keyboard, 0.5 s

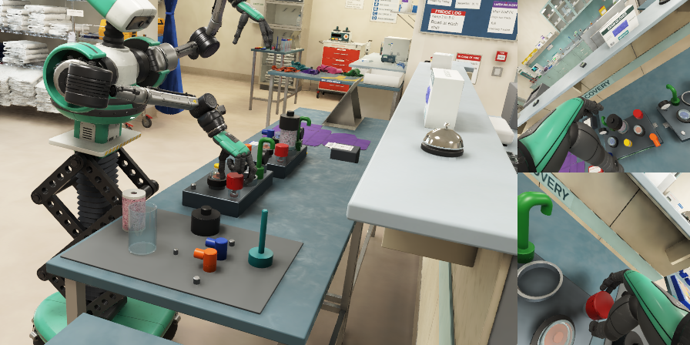R -28 472 1311, -1 100 -1, 96 0 -28, 58, tips 15 10 125, 24 83 125, 7 83 125, -10 40 66, -22 39 59. L -15 128 1756, 0 100 0, -98 0 21, 96, tips 15 12 123, 21 -106 124, 4 -106 125, -13 -107 122, -28 -104 102. Base. Camera 575, 3 33 95, 100 -8 0

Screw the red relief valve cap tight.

R> s1 q45
